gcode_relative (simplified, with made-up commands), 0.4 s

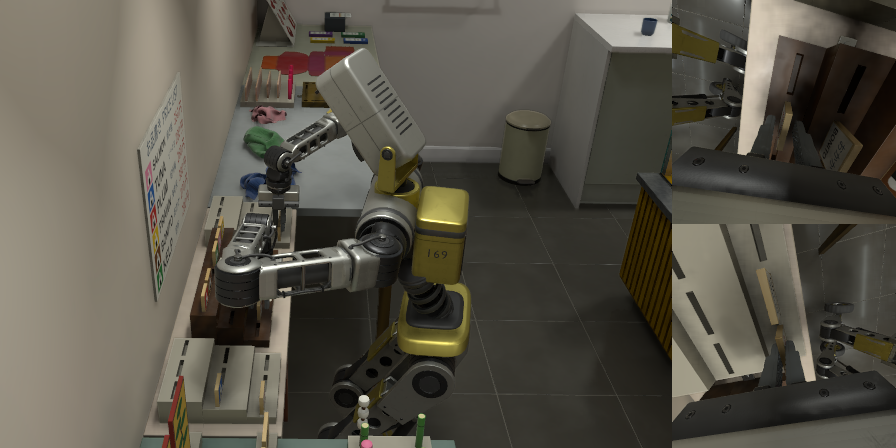R 382 -254 53, 0 0 -100, -98 -20 0, 7. L 339 110 53, 0 1 -100, 98 20 0, 26. Base. Camera -84 1521 1115, 15 -85 -50, -98 -18 3

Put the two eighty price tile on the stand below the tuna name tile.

T1 G91 G1 X-0.8 Y0.6 Z22.7 A0.0 B0.0 C0.0 S0.0
T2 G91 G1 X0.6 Y0.7 Z23.8
